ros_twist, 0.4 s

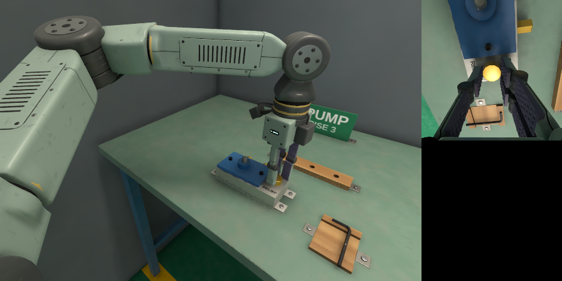R 597 -280 67, 0 0 -100, 76 -65 0, 25. Camera 221 -183 373, 85 12 -52, 13 -99 -1

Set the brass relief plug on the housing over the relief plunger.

twist: {linear: {x: 0.001, y: 0.000, z: 0.000}, angular: {x: 0.00, y: 0.00, z: -1.92}}
gripper: {position: 0.016}
